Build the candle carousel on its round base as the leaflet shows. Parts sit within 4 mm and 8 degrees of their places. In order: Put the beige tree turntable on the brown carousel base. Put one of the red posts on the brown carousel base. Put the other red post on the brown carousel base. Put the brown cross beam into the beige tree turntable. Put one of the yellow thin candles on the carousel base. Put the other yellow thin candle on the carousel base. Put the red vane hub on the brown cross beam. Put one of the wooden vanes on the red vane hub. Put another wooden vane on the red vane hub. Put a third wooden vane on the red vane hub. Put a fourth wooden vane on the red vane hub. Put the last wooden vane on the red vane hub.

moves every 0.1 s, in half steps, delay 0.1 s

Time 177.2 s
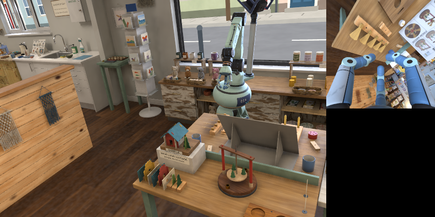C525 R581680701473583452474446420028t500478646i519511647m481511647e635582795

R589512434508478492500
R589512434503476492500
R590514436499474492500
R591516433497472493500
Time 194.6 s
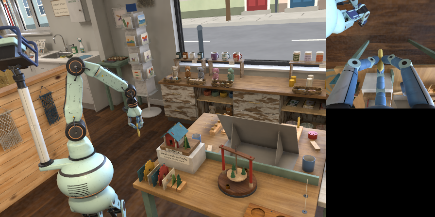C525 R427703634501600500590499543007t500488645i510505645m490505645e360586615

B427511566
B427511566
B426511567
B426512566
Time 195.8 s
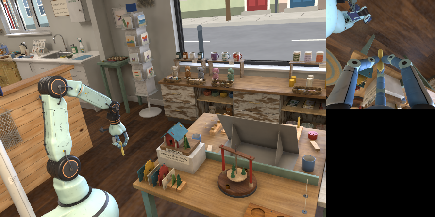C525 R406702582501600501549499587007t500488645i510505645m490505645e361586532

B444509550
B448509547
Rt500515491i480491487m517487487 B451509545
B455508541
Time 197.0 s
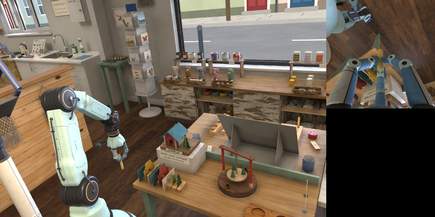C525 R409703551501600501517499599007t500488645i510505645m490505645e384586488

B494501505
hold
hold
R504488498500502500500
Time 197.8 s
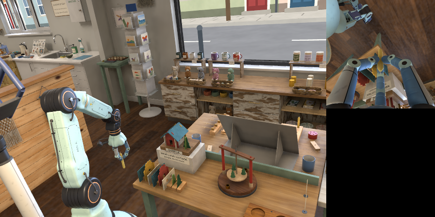C525 R414698548500600501517499598007t500488645i510505645m490505645e386585483

R601476471500518500500
R608484467499520498500
R610490467499520498500
R612494466499522498500
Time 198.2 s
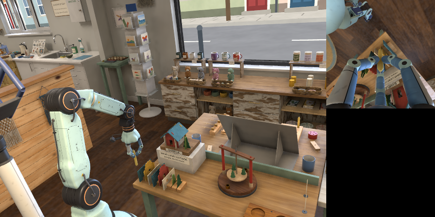C525 R432693543500600502527498596007t500488645i510505645m490505645e391585482

R612496466499526498500
R613500468499526498500
R613502468499526498500
R612504466498528496500
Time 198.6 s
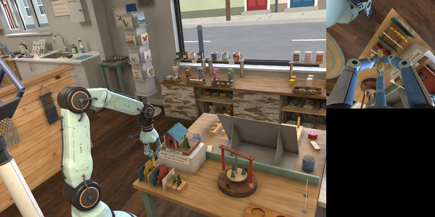C525 R456692536500600501544499590007t500488645i510505645m490505645e402586486

R612504466498528496500
R613506468501528497500i481490487
R613508468501528497500
R613512468499528498500
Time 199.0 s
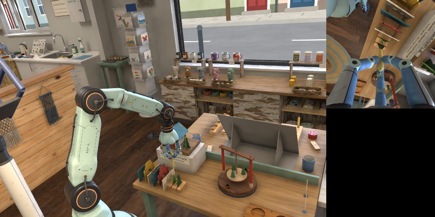C525 R484692527501600501564498577007t500488645i510505645m490505645e417590488

R612512466499528498500
R612514466501526497500
R610518467501524497500
R611522468499522498500
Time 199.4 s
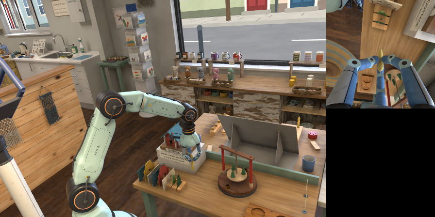C525 R505694521501600501577499564007t500488645i510505645m490505645e434598489

R609526469499522498500
R607532470501520497500
R599540471501518497500
R577550477499514498500
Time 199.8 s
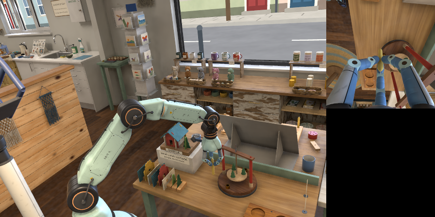C525 R532700513501600501587498549007t500488645i510505645m490505645e452611487

R553554485499510498500
R526546495
R506534499
R501518502
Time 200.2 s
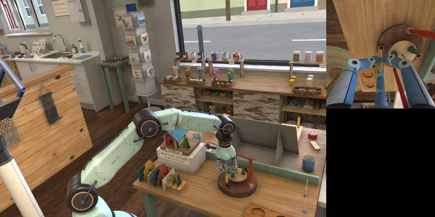C525 R544710509501600501591499542007t500488645i510505645m490505645e463624487

hold
hold
hold
R500502500
R501506502
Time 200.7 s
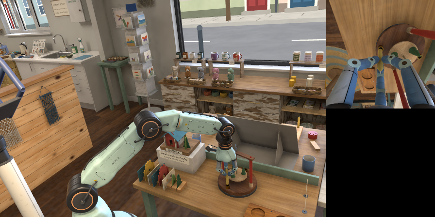C525 R545712509502600501591498542007t500488645i510505645m490505645e464624487

R501510502
R501510502
R500510500
R498510501
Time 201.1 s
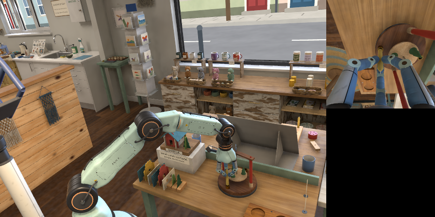C525 R545714510502600501591498542007t500488645i510505645m490505645e464625487

R498512501
R500512500
R500510500
R500510500
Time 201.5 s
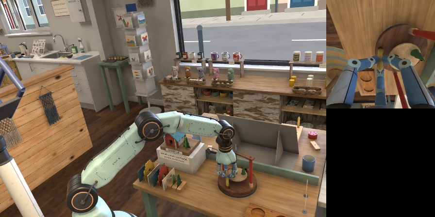C525 R545717510502600501591498542007t500488645i510505645m490505645e465626487

R500510500
R500510500
R500508500
hold
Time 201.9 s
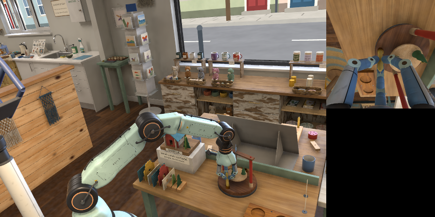C525 R545719510502600501591498542007t500488645i510505645m490505645e465627487

hold
Rt500508496i490494494m509494494
Rt500501500i499500500m501500500
Rt500498500i502501500m498501500
Rt500496500i503502500m497502500
Rt500493500i506504500m494503500
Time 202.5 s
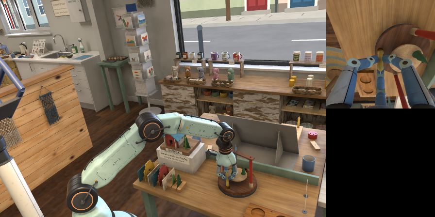C525 R545719510502600501591498542010t500487646i511506646m489506646e465627487

Rt500493501i507504501m493504501
Rt500496501i505503501m495503501
hold
hold
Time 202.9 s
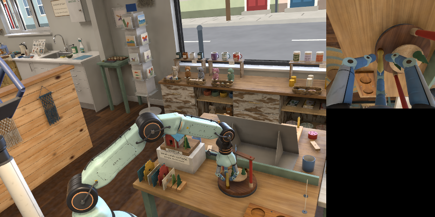C525 R545719510502600501591498542025t500479646i518510646m482510646e465627488

Rt500499500
hold
hold
hold
R500486500
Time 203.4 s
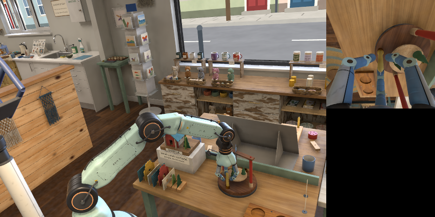C525 R545719510502600501591498542026t500478646i518510646m482510646e465627487

R500468500
R500452500
R498444501i501501500
R490440507
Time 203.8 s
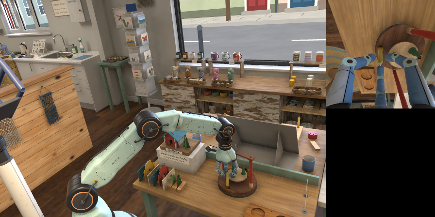C525 R545711510502600501591498542026t500478646i518510646m482510646e464624487

R473444514503498501500
R445454529504494500500
R420466542503492503500
R405474551503490503500
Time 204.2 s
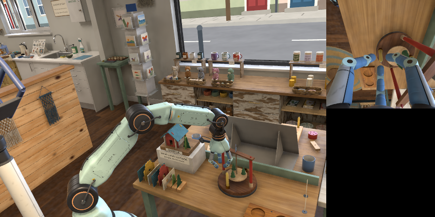C525 R536701514502600503589497545027t500478646i519511646m482510646e457616487

R398480556505488502500
R398486556507486501500
R395490555506486504500
R397492554506486504500
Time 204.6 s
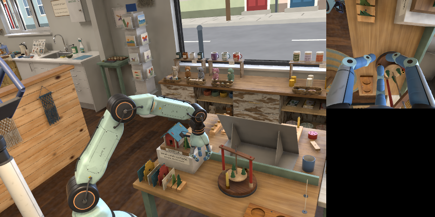C525 R514697526501600507585495553027t500478646i519511646m482510646e441603490

R398494556508486503500
R398496556508484503500
R395496555508484503500
R395496555510484502500
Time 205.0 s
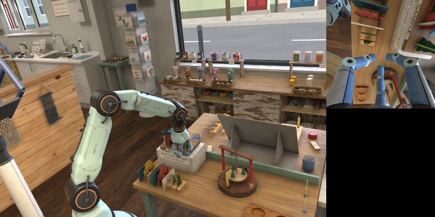C525 R494696537499599512579494561027t500478646i519511646m482510646e426596492

R396498557510482502500
R398500556509482500500
R397500554509482500500
R397500554512482501500
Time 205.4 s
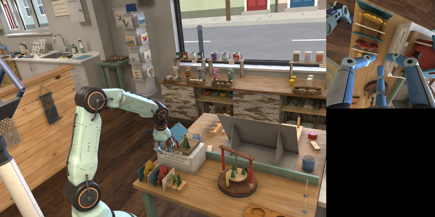C525 R471695549497598518571490570027t500478646i519511646m482510646e413591493

R398500556512482501500
R398502556511482500500
R398502556511480500500
R397502554511480500500
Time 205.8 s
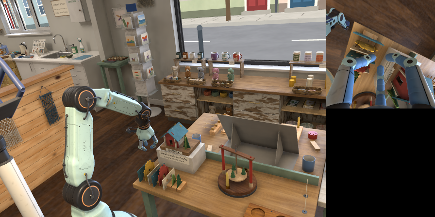C525 R448696561495597524561484578027t500478646i519511646m482510646e402589492

R398502556511482500500
R398502556511482500500
R396502557513482499500
R396504557513482499500
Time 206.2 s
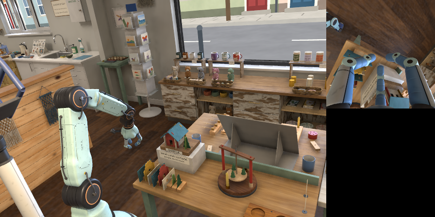C525 R422696575492595531547476585027t500478646i519511646m482510646e394588493

R396504557511482500500
R398502556511484500500
R397504559512484497500
R398504556512484497500
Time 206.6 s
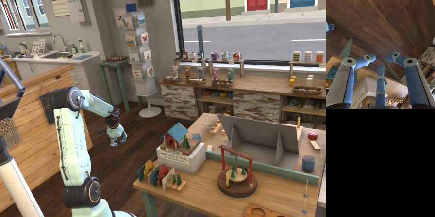C525 R402697586490592537537470588027t500478646i519511646m482510646e387589495

R396504557510486498500
R397504559510486498500
R395504560510486498500
R397504559510486498500
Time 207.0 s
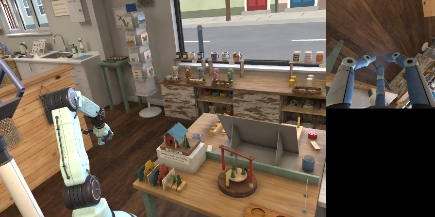C525 R377698599488590543525461589027t500478646i519511646m482510646e381592501

R396504557510488498500
R398504556508490499500
R402504555508490499500
R413504550505492498500
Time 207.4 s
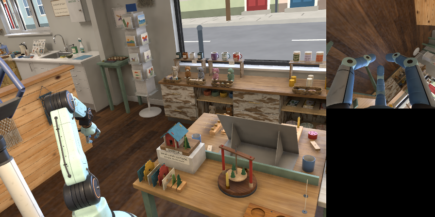C525 R354698611486587546517456588027t500478646i519511646m482510646e374597508

R428504541505494498500
R449504529
R467502519503498501500
R484500509
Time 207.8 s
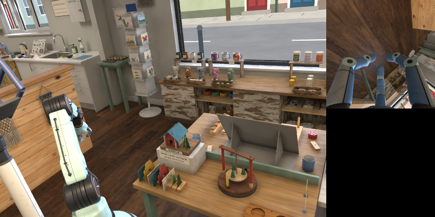C525 R340699618485586548513453587027t500478646i519511646m482510646e367603514

hold
hold
hold
hold
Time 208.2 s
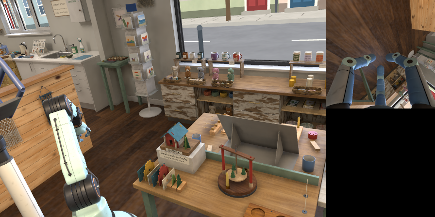C525 R338699620485586549513453587027t500478646i519511646m482510646e367604515

B503499498
B507498495
R499502503 B512497491
B516497488
B519496486
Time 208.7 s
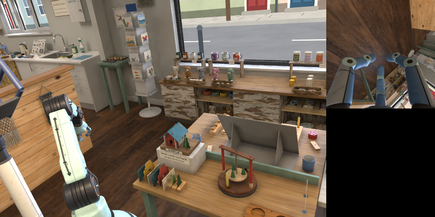C525 R339699622485586549514453587027t500478646i519511646m482510646e366604518

B522494484
B526493481
B530493478
B534492475
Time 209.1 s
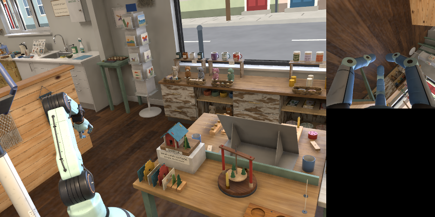C525 R340699632488586550518453586027t500478646i519511646m482510646e362604526

B537491473
B539490470
B542488468
B546487466
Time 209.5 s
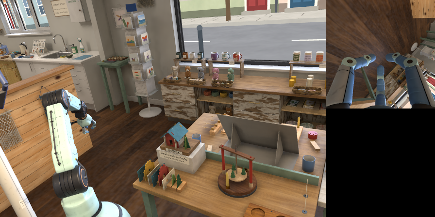C525 R342699645491586550524453585027t500478646i519511646m482510646e356604539

B549487464
B552487461
B555486459
B557485458
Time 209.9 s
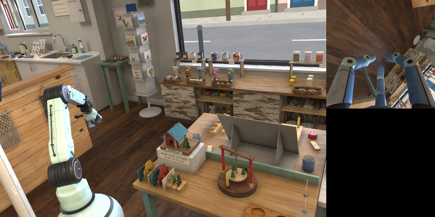C525 R348699664497586551533453582027t500478646i519511646m482510646e350604559

B559484456
B561483454
B564482452
B565482452
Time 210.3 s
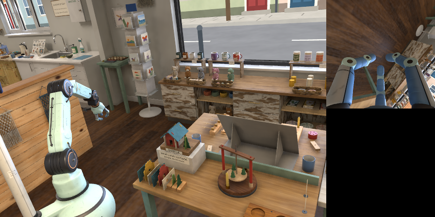C525 R358699687503586551544453577027t500478646i519511646m482510646e346604583

B566482451
B568481449
B569481448
B570480448
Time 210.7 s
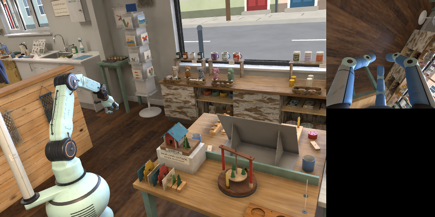C525 R375699714512586550556453568027t500478646i519511646m482510646e345604610

B572480447
B572480447
B573480445
B572480446
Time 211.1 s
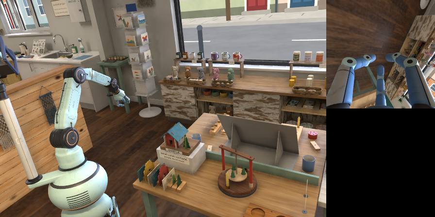C525 R395699738520586547566453558027t500478646i519511646m482510646e349604640

B572480446
B572479446
B573479445
B572480446
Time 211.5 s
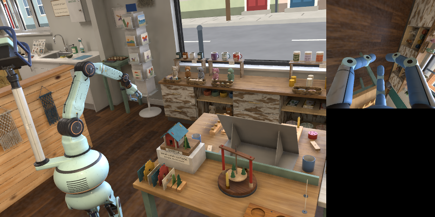C525 R416699755526586544574453548027t500478646i519511646m482510646e358604669

B571480447
B569481448
B569481448
B568481449
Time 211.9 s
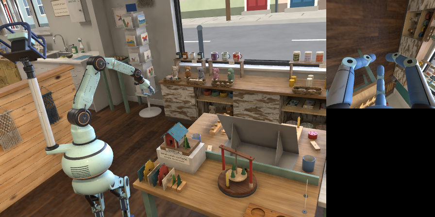C525 R446699773534586538582453534027t500478646i519511646m482510646e371604695

B567481451
B565482452
B563483453
B560484455
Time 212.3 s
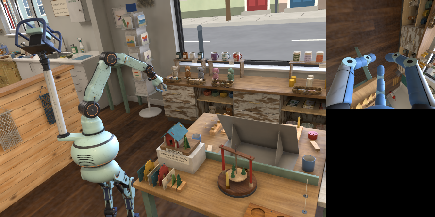C525 R473699783539586533586453521027t500478646i519511646m482510646e387604718

B558485457
B556485458
B554485460
B551486462
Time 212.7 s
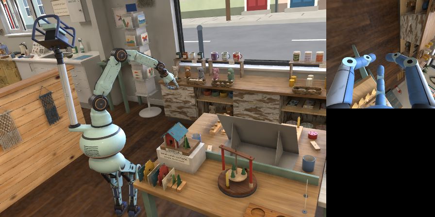C525 R498699789543586527588453509027t500478646i519511646m482510646e404604736

B548487464
B545489466
B542490469
B539490471
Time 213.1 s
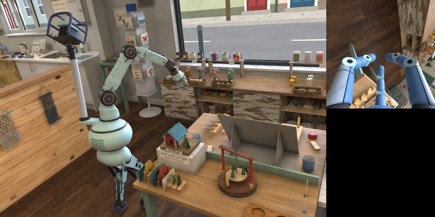C525 R517699791546586523588453501027t500478646i519511646m482510646e419604748

B535491474
B532492477
B529493479
B525494481
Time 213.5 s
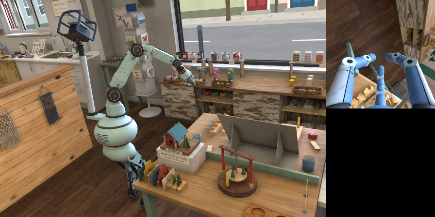C525 R533699791547586519588453493027t500478646i519511646m482510646e432604757

B521495484
B518495487
B514496490
B510498492
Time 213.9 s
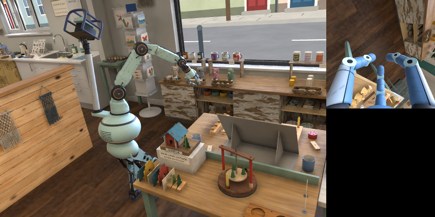C525 R543699791548586516587453488027t500478646i519511646m482510646e440604761

B506499495
hold
hold
hold
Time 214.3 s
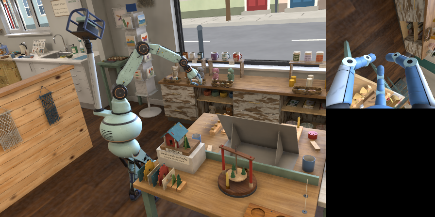C525 R547699790549586515587453487027t500478646i519511646m482510646e442604763

B501500499
B504500497
B509500493
B513499490
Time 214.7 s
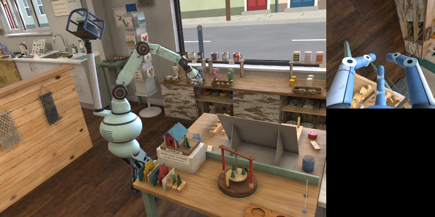C525 R547699790549586515587453486027t500478646i519511646m482510646e442604763

B518499486
B522499483
B526498479
B530498476
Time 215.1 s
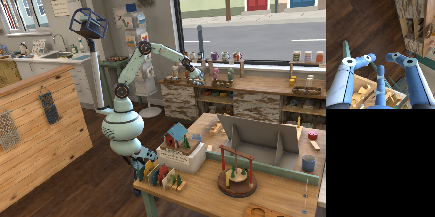C525 R553699789549586513586453483027t500478646i519511646m482510646e447604766

B533498473
B537498470
B541497467
B546496464
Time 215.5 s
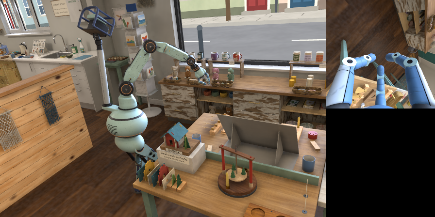C525 R565699787550586509585453476027t500478646i519511646m482510646e458604773

B549496461
B552496458
B555496456
B558495454
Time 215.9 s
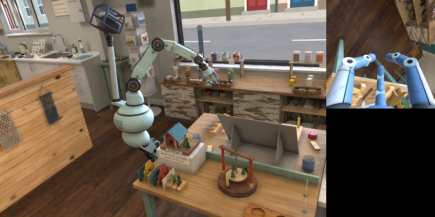C525 R582699783551586503581453466027t500478646i519511646m482510646e474604781

B560495452
B563495450
B566494447
B566494446
